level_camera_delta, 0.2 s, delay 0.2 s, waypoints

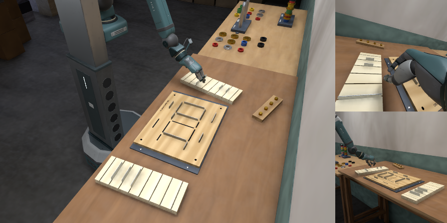R 164 689 1009, 46 89 6, 41 -15 -90, 5, tips 15 32 124, 16 61 125, 6 44 74. Base. Camera 769, 0 66 75, 100 0 0

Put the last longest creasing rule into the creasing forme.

R505509565522512482499t500500500i500500500m500500500 B500500500
